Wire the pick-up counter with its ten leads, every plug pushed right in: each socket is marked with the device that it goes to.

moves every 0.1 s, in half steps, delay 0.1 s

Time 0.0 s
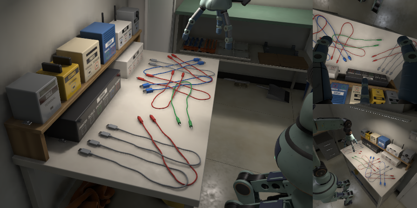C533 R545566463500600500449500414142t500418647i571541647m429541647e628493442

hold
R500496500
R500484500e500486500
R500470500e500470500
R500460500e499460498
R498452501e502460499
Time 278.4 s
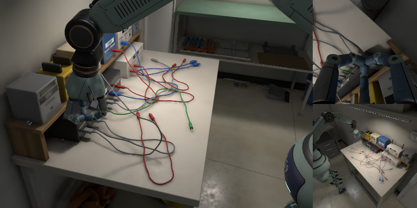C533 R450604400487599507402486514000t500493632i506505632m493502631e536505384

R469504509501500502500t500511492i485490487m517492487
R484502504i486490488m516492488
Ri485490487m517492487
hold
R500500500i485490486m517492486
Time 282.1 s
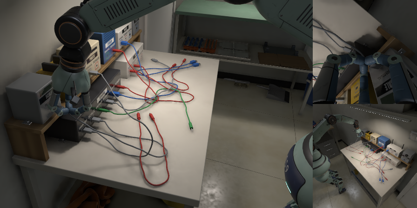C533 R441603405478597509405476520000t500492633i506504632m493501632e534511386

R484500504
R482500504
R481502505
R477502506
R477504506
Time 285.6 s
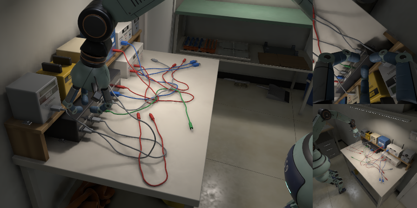C533 R458597400477597509405475520023t500481633i517510633m483510633e547491383

R521498494
hold
hold
hold
B500499500
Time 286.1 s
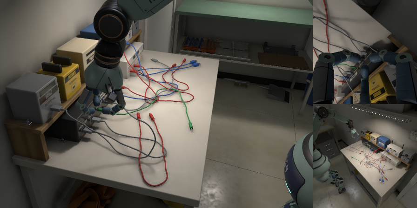C533 R462596399478597509405476520023t500481633i517510633m483510633e548489383

B500496500
B500493500
B500489500
B500485500
B500481500
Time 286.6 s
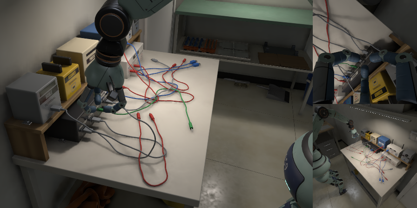C533 R463596403478597509405476520023t500481633i517510633m483510633e550489387

B500478500
B500475500
B500473500
B500470500
B500468500
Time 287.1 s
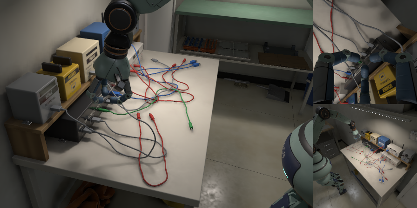C533 R467596416478597509405476520023t500481633i517510633m483510633e553489401

B500466500
B500464500
B500463500
B500462500
B500462500
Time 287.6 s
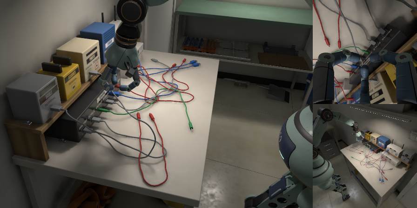C533 R472596435478597509405476520023t500481633i517510633m483510633e558489420

B499461500
B499463500
B500463500
B500464500
B500465500
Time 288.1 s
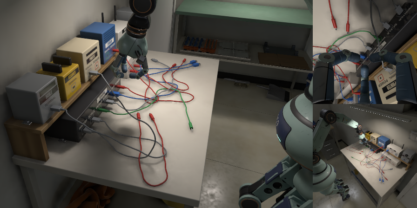C533 R477596454478597509405476520023t500481633i517510633m483510633e564489440

B500467500
B500470500
B500472500
B500475500
B500478501
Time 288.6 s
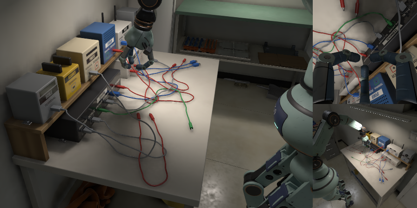C533 R482596471478597509405476520023t500481633i517510633m483510633e568489455

B500481501
B500485500
B500489499
B500493500
B500496500
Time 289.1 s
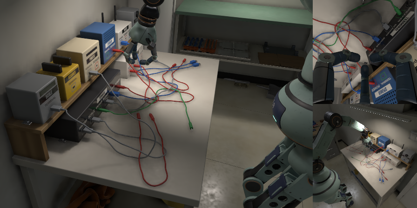C533 R484596479478597509405476520023t500481633i517510633m483510633e570489462

hold
hold
hold
R503506490497508499500
R509514478493518498500
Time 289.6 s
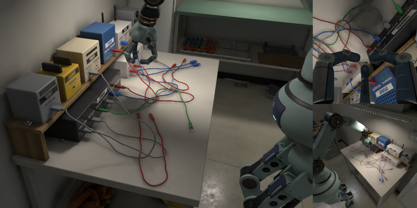C533 R484597479478597509405476520023t500481633i517510633m483510633e570489463

R515526460490534495500
R521536446486546492500
R524542436485554493500
R526546431485558493500
R526546431488560490500
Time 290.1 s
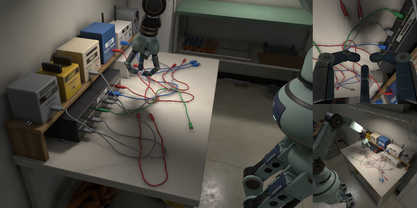C533 R489605466486599505420486558023t500481633i517510633m483510633e567492457

R525544435490558489500
R527546433490558489500
R525546435491556488500
R519552448495546491500
R512554464498532494500
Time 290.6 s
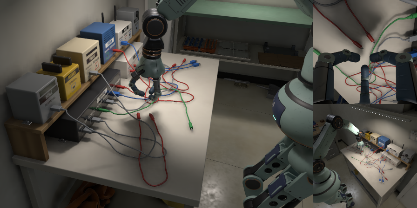C533 R496618448498600501460498592023t500481633i517510633m483510633e562499450

R508546480499518496500
R504532494
R500516500
R500506500500500500500
R500500500
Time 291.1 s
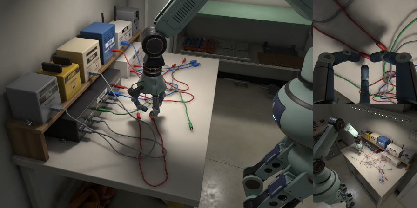C533 R498627444500600500471500596023t500481633i517510633m483510633e559503449

hold
R498500501
R488506496t500504498i495497497m505497497
R476516492t500500499i499499500m501500500
R465526487500498500500t500505497i493496496m507496496
R460532485t500499501i501500501m499500501
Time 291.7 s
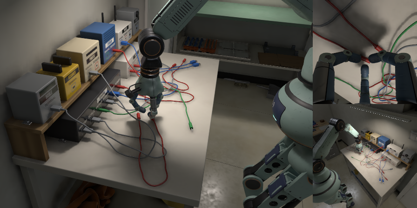C533 R494630443500600500471500596018t500482632i514508632m486508632e556508448

R472532489t500503499i495497497m505497497
R487530494t500499502i503501502m497502502
R496522499
R500514500i503502502
R500508500
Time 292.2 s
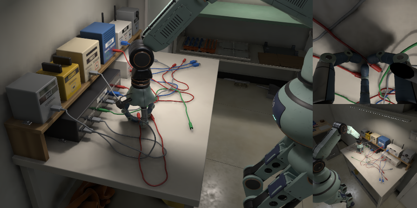C533 R489637441500600500470500595016t500484632i514508632m486508632e552515447

Rt500499501i501501501
Rt500498501m499500501
Rt500498502
hold
Rt500503501i497499501m503498501
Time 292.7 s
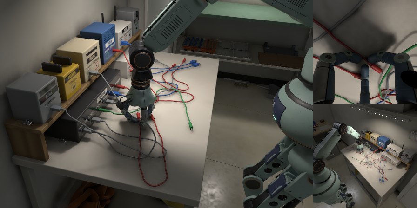C533 R489637441500600500470500595017t500484631i514508632m486508632e552515447

Ri497498501
Rt500504501i496498501m503498501
Rt500503501i496498501m504498501
Rt500503501i496498501m504498501
Rt500504501i496498501
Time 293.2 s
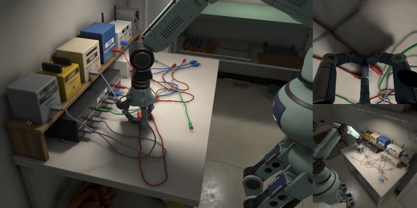C533 R489637441500600500470500595007t500488632i510506632m490506632e552515447

Rt500504500i496497500m500500501
Rt500499500i495497500m499501500
Rt500504497i495496496m506497496
Rt500509494i489492491m513493491
Rt500514491i484490485m518491485
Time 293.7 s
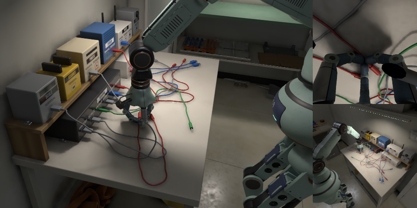C533 R489637441499600500470500595005t500489632i507505633m490504632e552515447

Rt500514491i484490485m518491485
hold
Rm517491486
hold
hold
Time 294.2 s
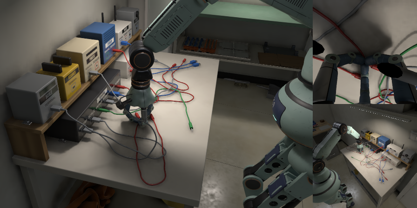C533 R489637441500600500470500595001t500491632i506505632m492504631e552516447

hold
R501502502
R501498502
R501490502t500512491
R500478500t500510493i487491489m515492489
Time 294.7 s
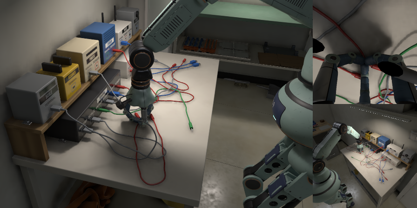C533 R489636441500600500470500595001t500491632i506505632m492504631e553515447

R500460500t500506496i491494494m510495494
R500450500t500505497i493495495m508496495
R500466500t500506496m509496494
Ri492495494m509496494
R500500500
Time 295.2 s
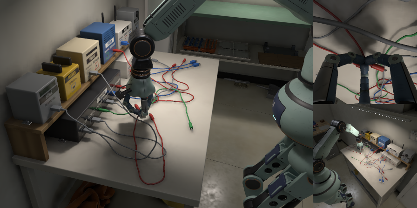C533 R489628441500600500470500595002t500490633i507504632m492504632e555509447

hold
R501498502500498500500t500508494i490494492m511495492
R500494513500492500500t500511492i486492488m515492488
R498484529500484500500t500512491i485491487m516492487
R497472550501470502500
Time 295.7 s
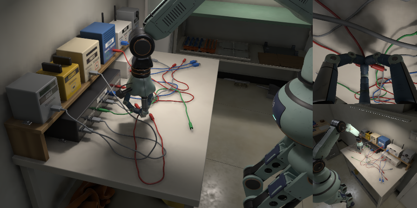C533 R489627443500600500466500594001t500491633i506504632m492504632e556508449

R496462570501460502500
R494454577503454501500t500513490i484490485m517491485
R490452572503450501500t500515488i481489482m520489482
R478450557503442501500t500517485i479487478m523488478
R467448538503438501500t500519483i476486474m525487474
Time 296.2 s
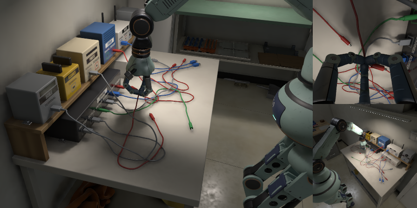C533 R487615461498600501431498572000t500491633i506504632m492503632e559502458

R458452519503438503500t500521481i474485470m527486471
R449458512503444503500t500523478i473484466m529485466
R442472510503460501500m529485467
R440488511502478499500
R441498513500490500500t500520482i475485472m526486473
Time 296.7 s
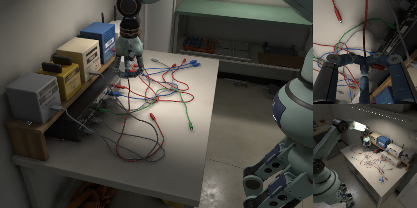C533 R474604466496600501405495532000t500492632i506504632m492503632e555510459

R447504513t500516486i479487478m523488479
R463506509501500502500t500513489i483489484m519490484
R479504506t500512491i484490486m517491487
R491500503t500512491i485491487
hold
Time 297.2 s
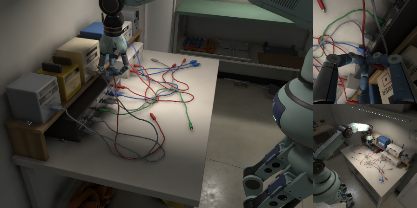C533 R463605469495600502405495529000t500492633i506504633m492503633e550522460

Ri485490486
hold
R500498500
R499494509501504502500
R497488516499508503500
R496486518499508503500
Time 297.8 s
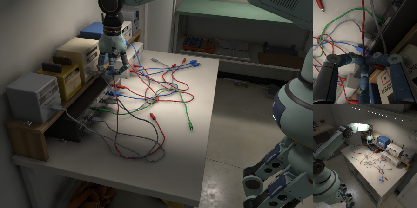C533 R463604470494600502405494531000t500491633i506504633m492503633e550521461

R495490517500506500500
R499494509500504500500
hold
R500498500
hold
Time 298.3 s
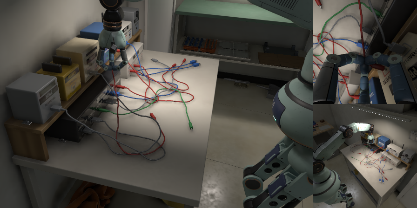C533 R463602473494600502407494535000t500491633i506504633m492503633e551521462

hold
hold
R497504503
R494508506500502500500
R493510509
